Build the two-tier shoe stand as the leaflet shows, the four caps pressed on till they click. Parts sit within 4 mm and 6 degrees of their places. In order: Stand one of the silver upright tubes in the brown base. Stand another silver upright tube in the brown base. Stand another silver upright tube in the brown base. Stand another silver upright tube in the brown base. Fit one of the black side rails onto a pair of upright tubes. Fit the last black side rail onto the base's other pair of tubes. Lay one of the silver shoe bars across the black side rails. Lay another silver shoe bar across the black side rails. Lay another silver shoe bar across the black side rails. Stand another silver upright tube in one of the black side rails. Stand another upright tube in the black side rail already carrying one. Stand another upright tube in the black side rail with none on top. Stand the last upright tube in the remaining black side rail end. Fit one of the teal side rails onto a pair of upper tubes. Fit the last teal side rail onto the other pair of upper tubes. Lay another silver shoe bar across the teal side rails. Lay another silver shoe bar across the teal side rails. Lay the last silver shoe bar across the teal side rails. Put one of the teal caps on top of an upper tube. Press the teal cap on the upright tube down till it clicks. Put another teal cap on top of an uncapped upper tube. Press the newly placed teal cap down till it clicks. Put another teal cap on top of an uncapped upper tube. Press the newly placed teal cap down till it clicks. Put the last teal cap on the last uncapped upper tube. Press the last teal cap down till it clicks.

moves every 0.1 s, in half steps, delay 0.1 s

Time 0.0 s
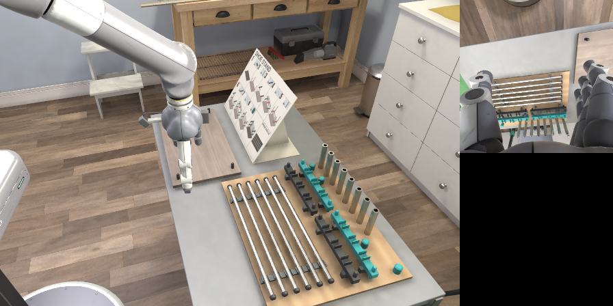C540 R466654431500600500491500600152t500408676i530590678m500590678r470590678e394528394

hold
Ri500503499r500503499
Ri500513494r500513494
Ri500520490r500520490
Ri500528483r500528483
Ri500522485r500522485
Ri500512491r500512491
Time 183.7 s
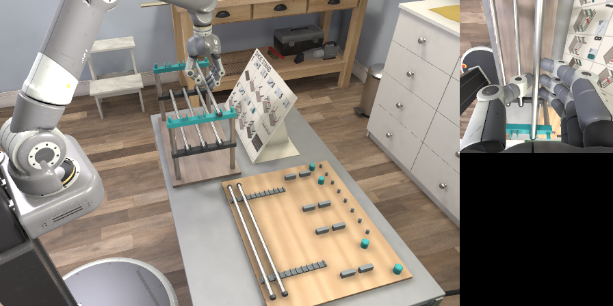C540 R472652536499600501596501527007t500485674i530514678m500515678r470515678e423549458

Rt500498500i500502500m500502500r500502500
Rt500497500i500503500m500503500r500503500
R500498500i500503500m500503500r500503500
R499492498
R499484498t500499500i500502500m500502500r500502500
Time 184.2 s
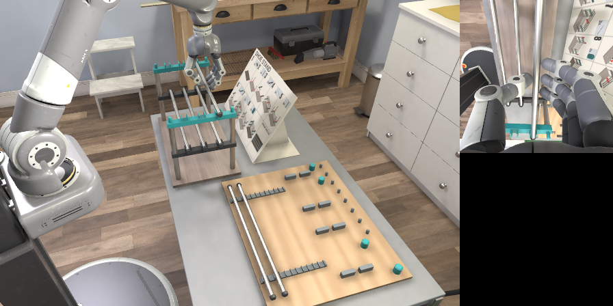C540 R472652536499600501596501527014t500481675i530518678m500518678r470518678e423549458

R500476500t500498501i500502500m500502500
R503470498t500497501r500501500
R517464478r500501500
R534462456
R550468432
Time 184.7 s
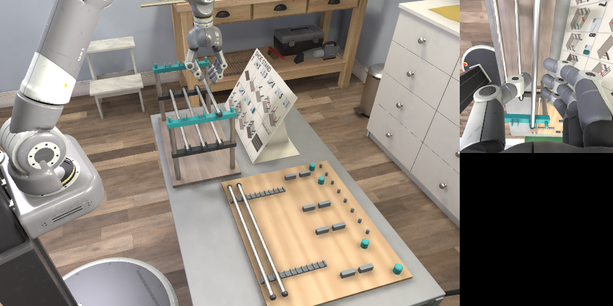C540 R474644533499600501596500527018t500479675i530520678m500520678r470520678e421547455

R558476418498500501500
R558486411498500504500
R556494407
R551504403
R547508401
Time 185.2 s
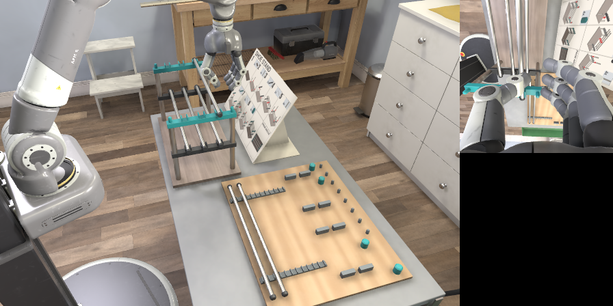C540 R490639510498600500596502527019t500478675i530520678m500520678r470520678e423543445

R542516400498500501500
R537524400499500503500
R533532400
R529536401498500501500
R525540403498500501500
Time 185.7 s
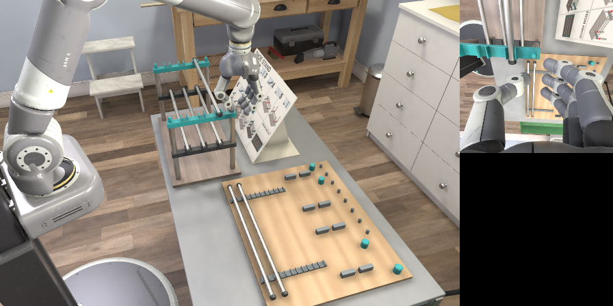C540 R501646483496600500596503527019t500478675i530520678m500520678r470520678e424541435

R524544406
R524550406498500501500
R523554407
R519558411499500503500e528512469
R517562412
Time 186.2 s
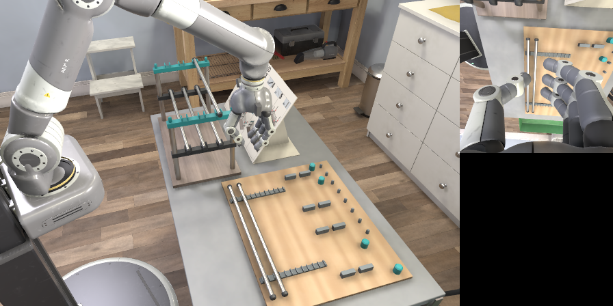C540 R508659457495600499596505527019t500478675i530520678m500520678r470520678e429542428

R518566414
R517568417498500501500
R515572421
R514578426
R512582432500500500500
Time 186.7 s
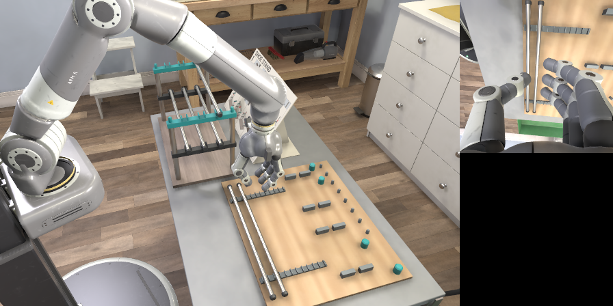C540 R513678434493600499596507527019t500478675i530520678m500520678r470520678e439548421

R512586439498500501500
R509588450
R506586464500500500500
R504566479
R502542492
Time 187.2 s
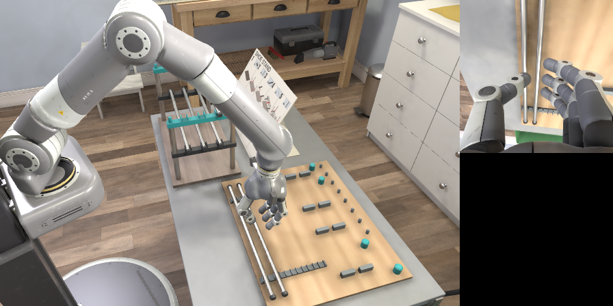C540 R515702420491600499596509527019t500478675i530520678m500520678r470520678e452560416

R502518499
hold
hold
hold
R501508502
R504518502497500499500
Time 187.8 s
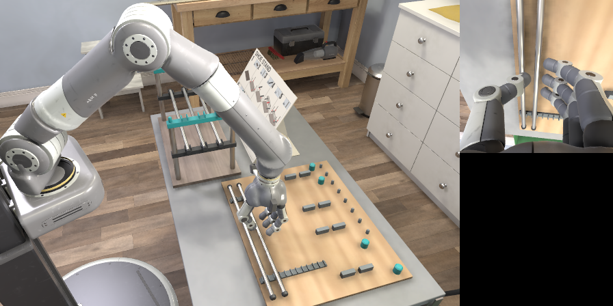C540 R515706420492600499596508527019t500478675i530520678m500520678r470520678e455563415

R504528502
R501530502
R500526500
R500516500t500503500i500496500m500496500r500496500
R495510499t500503501i500495500m500495500r500495500
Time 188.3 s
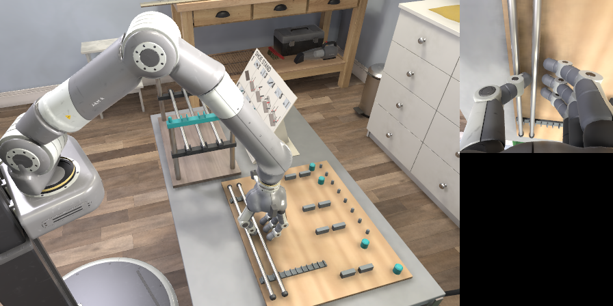C540 R516713420492600497596508527018t500479675i530520678m500520678r470520678e458567417

R492504498t500498501m500495500
R493502497i500495500m500495500r500495500
Rt500501500i500499499m500499499r500499499
Rt500509497i500495498m500495498r500495498
Rt500518492i500491496m500491496r500491496
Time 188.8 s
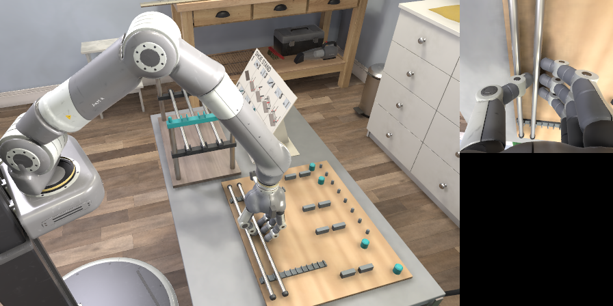C540 R516713420493600497596508527009t500483675i530515678m500515678r470515678e458567417

Rt500521490i500488495m500488495r500488495
hold
R498494501t500520490i500487495m500487495r500487495
R498486501
R500478500
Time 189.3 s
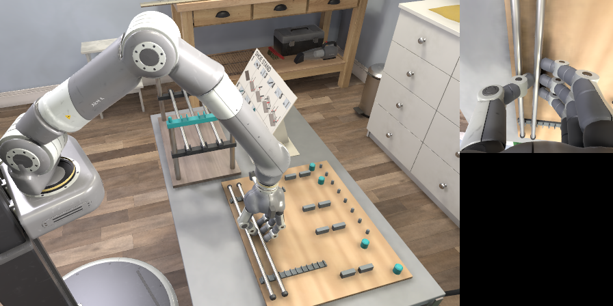C540 R515713420492600497596508527006t500485674i530515677m500515677r470515677e458567416

R502468503
R509450515502500499500
R517434532501500497500
R527424552501500497500
R532422567501500497500
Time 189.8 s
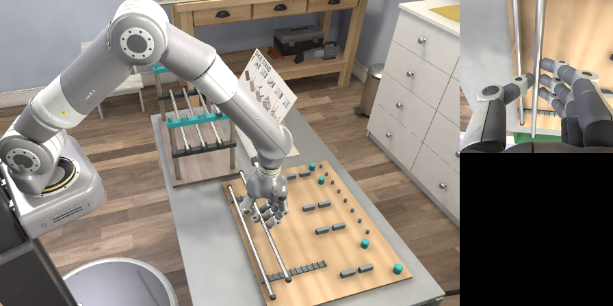C540 R517700425494600498596506527006t500485674i530515677m500515677r470515677e453561418

R532426576501500497500
R530428580501500497500
R528430584502500496500
R524432586501500495500
R517434586
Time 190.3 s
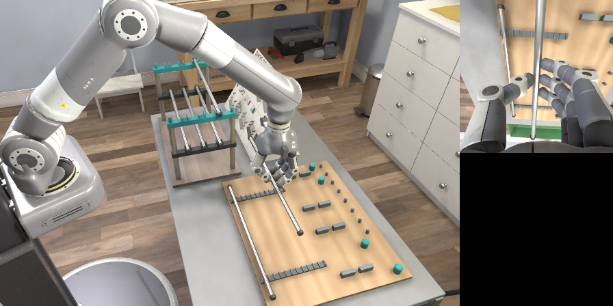C540 R526679446497600499596503527006t500485674i530515677m500515677r470515677e448556426

R511434587501500497500
R502434588502500496500
R490434588502500496500
R477436589502500496500e473482521
R467438588502500496500
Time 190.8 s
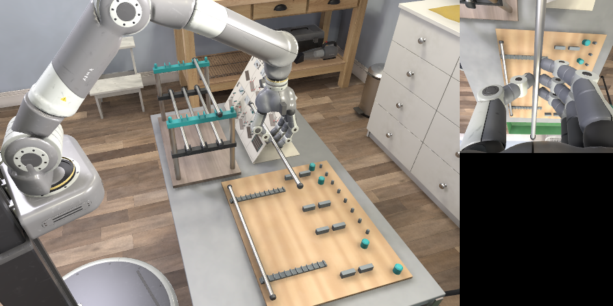C540 R526661471501600500596499527006t500485674i530515677m500515677r470515677e442553435

R457442583502500496500
R446446580501500497500
R436450579501500497500
R431454575502500496500
R424460572502500496500
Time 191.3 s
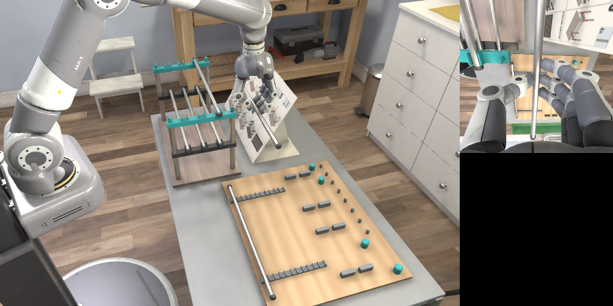C540 R511646493505600502596495527006t500485674i530515677m500515677r470515677e431546440

R421466569501500497500
R417472567501500497500
R414478566501500497500
R411484566501498497500
R408490565501498497500
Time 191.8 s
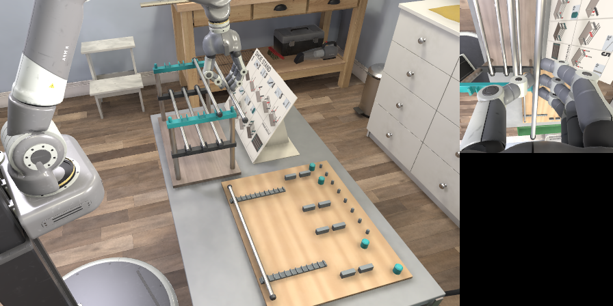C540 R488638512508600503596491527006t500485674i530515677m500515677r470515677e417540443

R408498565501500497500
R409506562502500496500
R414518559
R423528551502500499500
R450532533502500499500
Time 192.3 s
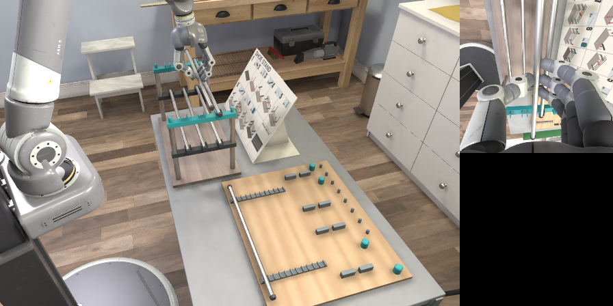C540 R464640529512599504595488527006t500485674i530515677m500515677r470515677e408538446

R475528517
R491516505502500499500
hold
hold
hold
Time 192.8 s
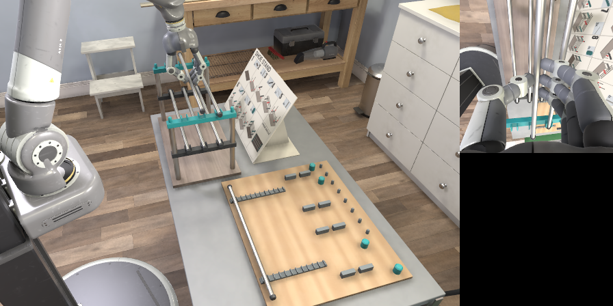C540 R458645532513599505595486527006t500485674i530515677m500515677r470515677e406538449

hold
hold
R500506500497500499500
R500514500
R499518503
R500518500
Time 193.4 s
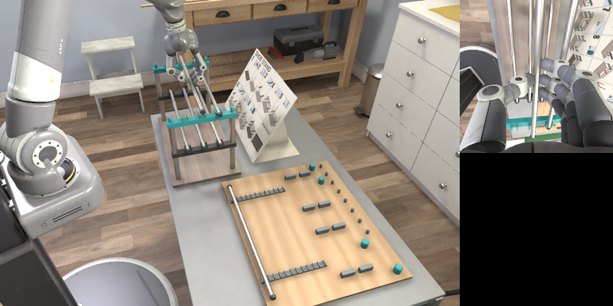C540 R458647532513599503595487527006t500485674i530515677m500515677r470515677e407539450

R499518498
R499516498
R500512500
R500510500
hold
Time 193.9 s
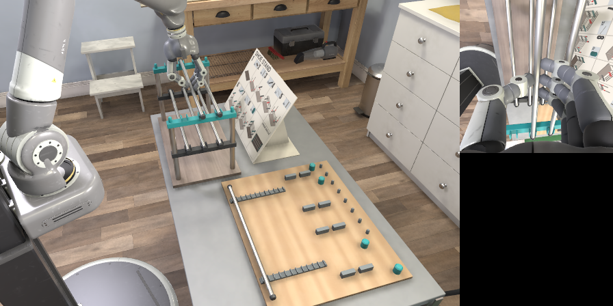C540 R458652532513599503595487527006t500485674i530515677m500515677r470515677e408540451

hold
hold
Rt500515493i500490496m500490496r500491496
R500498500t500505498i500497499m500497499r500497499
Rt500499500i500501500m500501500r500501500
Rt500498500i500502500m500502500r500502500
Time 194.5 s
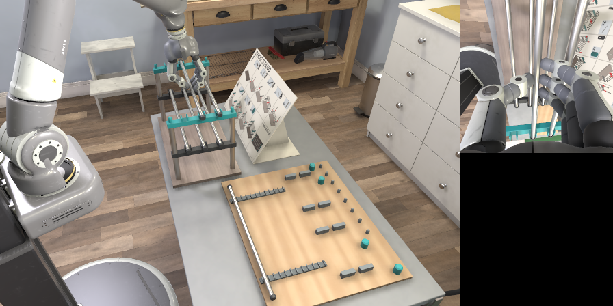C540 R458652532513599503595487527007t500485674i530515677m500515678r470515677e408540451

Rt500497500i500503500m500503500r500503500
R500498500i500503500m500503500r500503500
R500492500r500502500
R500484500t500499500r500502500
R500476500t500498501i500501500m500501500
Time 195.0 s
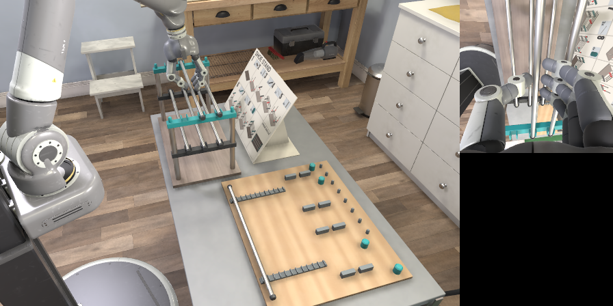C540 R458651532513599503595487527014t500481674i530519678m500519678r470519678e408540451

R502468496t500497501i500501500m500501500
R508454483498500501500m500501500r500501500
R520444467i500501500
R536448443499502503500m500501500
R547462423499502505500
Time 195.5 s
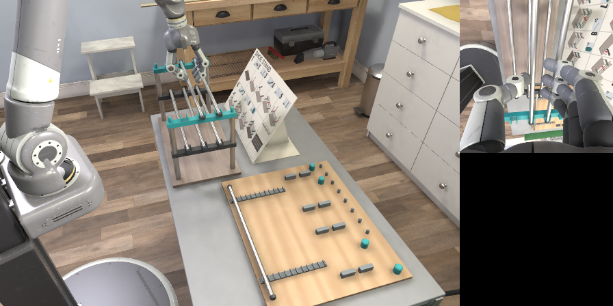C540 R460641529513599503595487527018t500479675i530520678m500520678r470520678e406537447

R552478412499500505500
R555490410498500504500t500499500
R554502411498500504500
R554510411499500505500
R553518409
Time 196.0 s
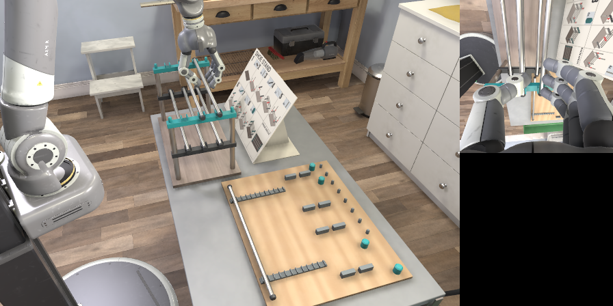C540 R475635506509600502596491527019t500478675i530520678m500521678r470520678e405534436

R551522411498500504500
R547528413498500504500
R546534414498500504500
R544538415499500503500
R541542414499500503500
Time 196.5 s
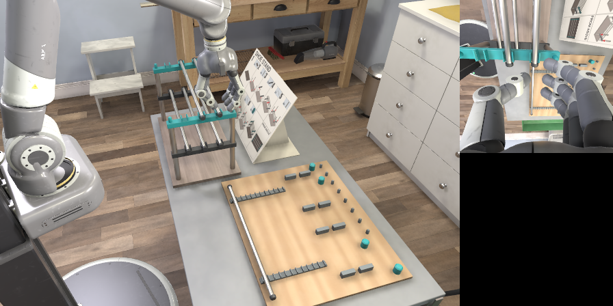C540 R489642482505600501596495527020t500478675i530520678m500521678r470520678e409534432

R540546415498500504500
R538550416498500504500
R533554419499500503500e540514481
R527558418499500503500e541516480
R525560417499500503500
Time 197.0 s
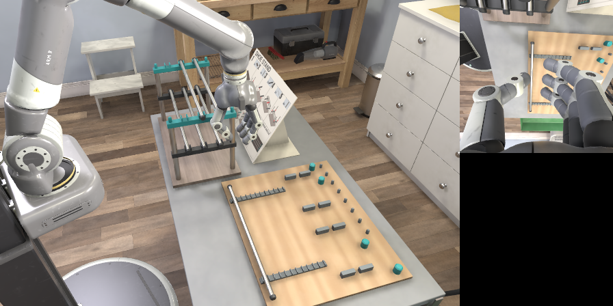C540 R499656459501600500596499527020t500478675i530520678m500521678r470520678e418537428

R522564421499500503500
R519566423498500504500
R514568423498500504500
R512572427499500503500
R510576431499500503500
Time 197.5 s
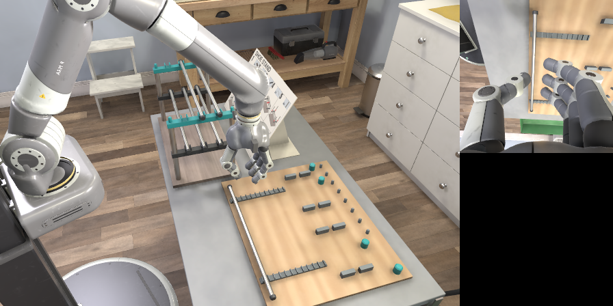C540 R505674437497600499596503527020t500478675i530520678m500521678r470520678e431543424

R508580436499500503500
R507584442499500503500
R502586454499500503500
R501580467499500503500
R500560481498500501500
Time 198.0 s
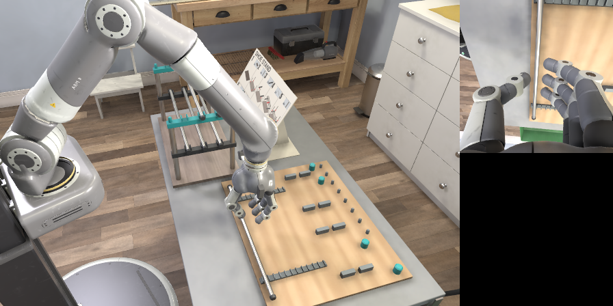C540 R507696420493600499596507527020t500478675i530520678m500521678r470520678e446554419

R500538493
R499516498
hold
hold
hold
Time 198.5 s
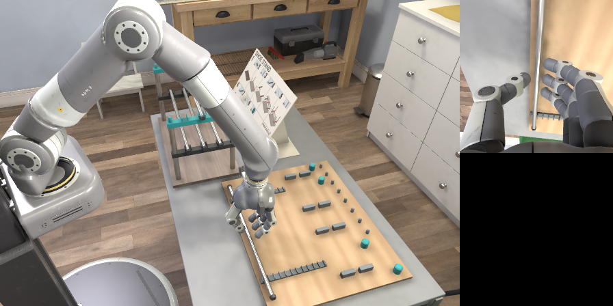C540 R507706417492600498596508527020t500478675i530520678m500521678r470520678e451559418

R504508502
R507520503
R505528501
R503530501
R500526500499500498500
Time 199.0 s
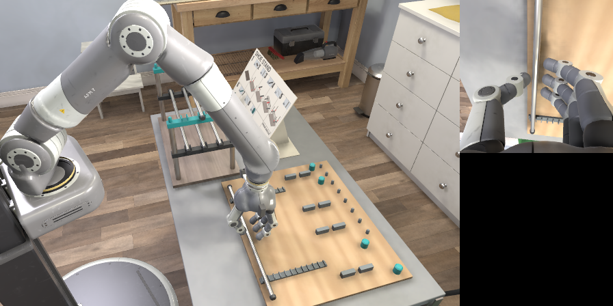C540 R508709418492600498596508527020t500478675i530520678m500521678r470520678e454562418

R498518501t500503500i500496500m500496500r500497500
R495508499m500495500r500496500
R493502497t500499500i500496500
Ri500496500m500496500r500496500
R497500499i500496500m500496500r500496500
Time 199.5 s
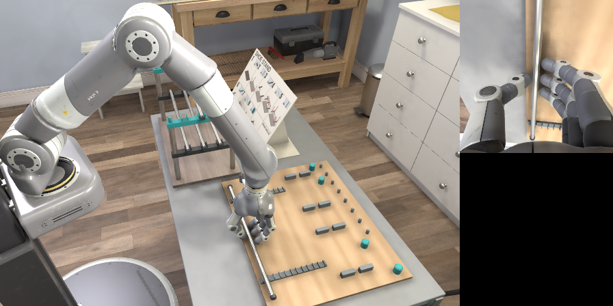C540 R508713418493600498596507527014t500480675i530517678m500517678r470517678e455564419

Rt500501500i500501500m500499500r500501500
Rt500510497i500497498m500497498r500497498
Rt500518493i500492497m500492497r500493497
Rt500523489i500488495m500488495r500489495
Rt500519491r500489496
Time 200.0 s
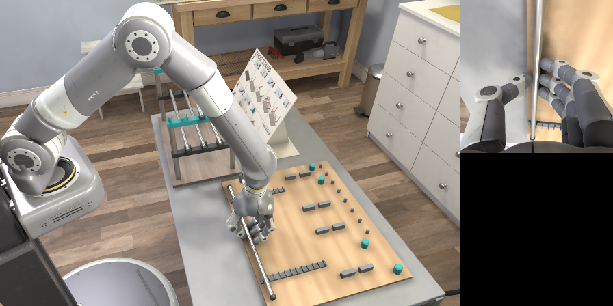C540 R507713418493600498596508527008t500483674i530514677m500514677r470515677e455564419

R500492500t500519491i500488495m500488495r500488495
R500486500t500519492r500488496
R500478500r500489496
R500468500
R500446500
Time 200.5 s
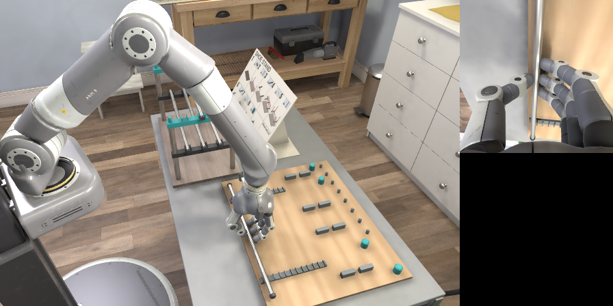C540 R507711418493600498596508527007t500484674i530514677m500514677r470514677e454562419

R498424501
R497406502501500497500
R495394503
R492390507501500497500
R488390512501500497500
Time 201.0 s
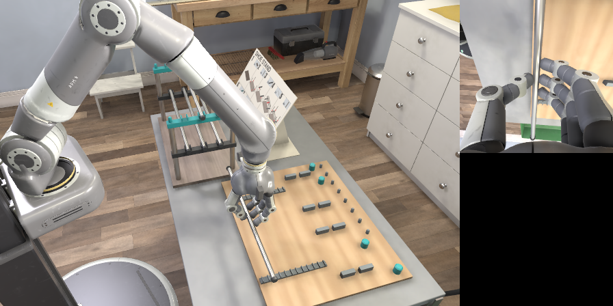C540 R507689418495600498596506527006t500484674i530514677m500514677r470514677e441550418

R483392515501500497500
R479394520501500497500
R472398527502500499500
R464404536502500499500
R455416549501500497500
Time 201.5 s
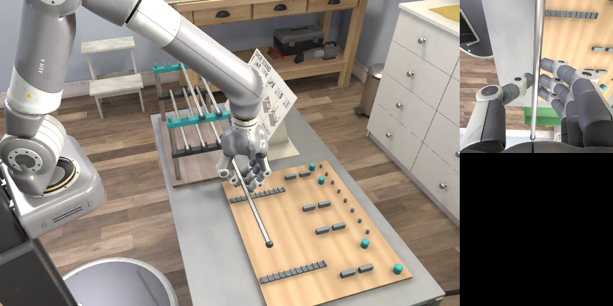C540 R502660423498600500596502527006t500484674i530514677m500514677r470514677e420537418

R448426560501500497500
R440444571502500499500
R438458580502500499500
R438468587501500497500
R440474590501500497500
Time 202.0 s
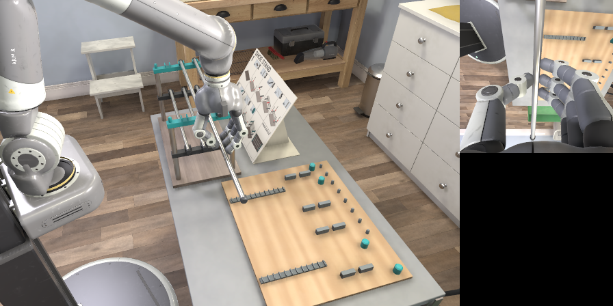C540 R487642440502600501596498527006t500484674i530514677m500514677r470514677e398530419

R444480593502500499500
R448484595502500499500
R452486597503500498500
R453488599502500496500
R455490600
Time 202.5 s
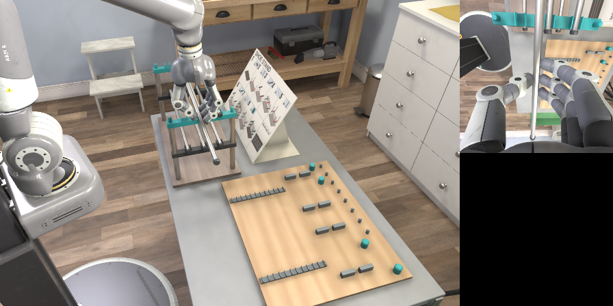C540 R471636465505600501596495527006t500484674i530514677m500514677r470514677e388529419

R459494602503500498500
R460498604502500496500
R459500602502500496500
R461502601
R463506600502498496500
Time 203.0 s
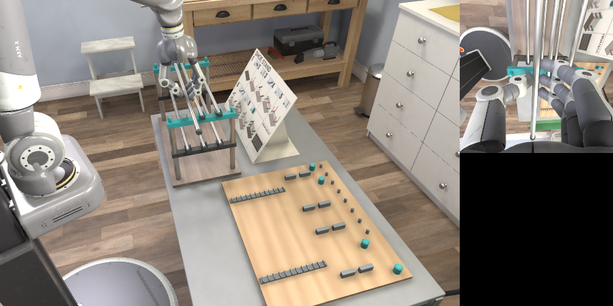C540 R459635493508600502596491527006t500484674i530514677m500514677r470514677e391529424

R462512603
R461518601502500496500
R466528594502500496500
R470534581502500496500
R481534554503500498500
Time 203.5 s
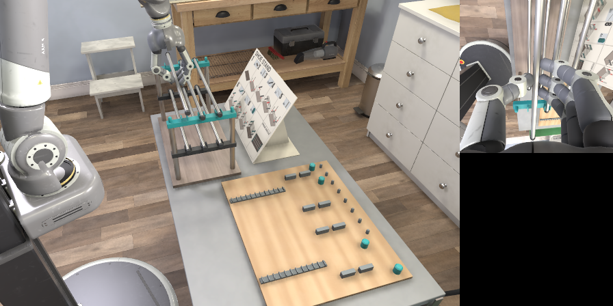C540 R448639521511599503596488527006t500484674i530514677m500514677r470514677e400533437

R491528527e518508515
R497514507
R502504499502500499500
hold
hold
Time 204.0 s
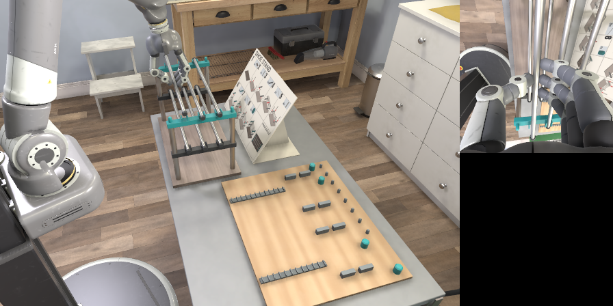C540 R445645528513599504595487527006t500484674i530514677m500514677r470514677e404535442

hold
hold
R498506501
R498514501
R500518500t500518492m500488495r500488495
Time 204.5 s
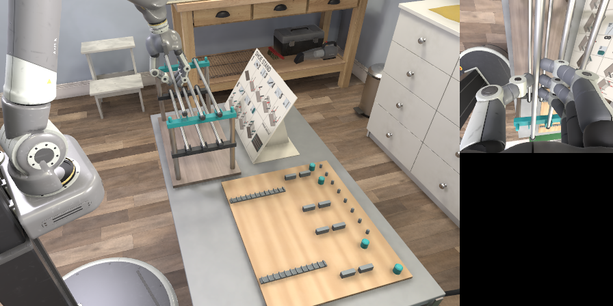C540 R445646528513599504595486527006t500484674i530514677m500514677r470514677e404535442

R500520500
R500520500
R500518500
R500514500
R500508500499500498500
